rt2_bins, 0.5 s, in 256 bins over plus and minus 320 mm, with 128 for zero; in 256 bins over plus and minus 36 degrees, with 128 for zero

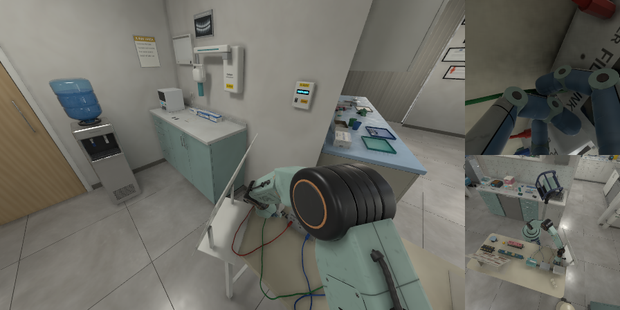R 567 73 886, 35 -36 -86, 48 -72 50, 14, tips 0 28 100, 7 -2 127, -10 1 129. Base. Camera 64 217 1521, 85 7 -52, 8 -100 0

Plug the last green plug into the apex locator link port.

0 128 127 132 128 128 128 156 128 104 141 141 136 131 116 136 132 128 128 128
